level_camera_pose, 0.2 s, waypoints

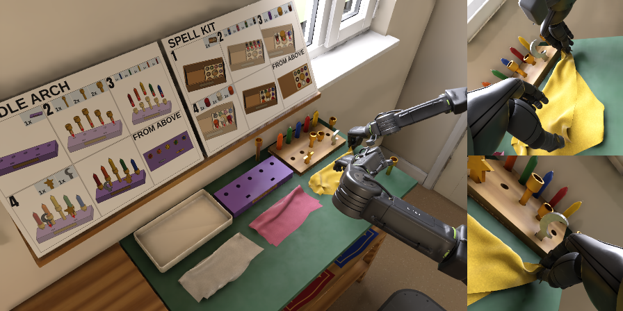R 466 1061 1071, 0 100 0, -65 0 76, 0, tips 12 38 104, 18 43 106, 3 41 107, -11 38 102, -24 40 92. L 409 1036 906, 0 100 0, 34 0 -94, 54, tips 12 -6 105, 18 -72 106, 3 -72 105, -11 -73 102, -23 -75 92. Base. Camera 1091, 0 72 70, 100 0 0
R616765518500600500435500576000t500500500i500500500m500500500r500500500l500500500 L602759477500600500534500406054t500500500i500500500m500500500r500500500l500500500 B500500500

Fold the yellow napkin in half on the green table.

R616765518499600501435499576000t507538473i496475486m503484490 L600760477500600500553500415070t500507500i500491500m500492500r500492500l500493498 B500499500
